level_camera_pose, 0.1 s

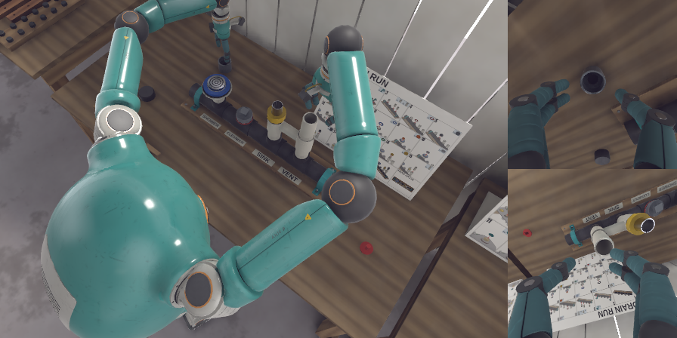R 174 756 546, -1 100 4, -55 -4 83, 49, tips 0 -34 145, 12 33 146, -12 33 147. L -105 1009 1004, 0 100 0, 27 0 -96, 67, tips 0 42 145, 12 -41 147, -12 -41 146. Base. Camera 1101, 0 89 45, 100 -1 0
R544689387499600504445496583049t500500500i500500500m500500500 L474752501500600500527500404067t500500500i500500500m500500500 B500500500

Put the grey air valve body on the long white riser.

R550696377499600504451496587050m500501500 L474754501500600500527500404067
